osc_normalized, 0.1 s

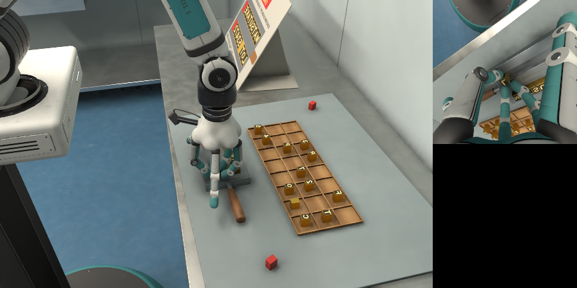R 443 -35 46, -4 0 -100, 99 9 -4, 21, tips 0 -19 147, 110 -36 132, 11 15 146, -10 15 147, -110 -36 132. Base. Camera 345 -717 656, 11 78 -61, 98 -17 -4

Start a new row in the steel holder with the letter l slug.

[-0.002, -0.001, 0.028, 0.000, 0.000, 0.000, 0.67, 0.000, 0.000, 0.000, 0.000, 0.000, 0.000, 0.000, 0.000, 0.000, 0.000, 0.000, 0.000, 0.000, 0.000, 0.000, 0.000, 0.000, 0.000]
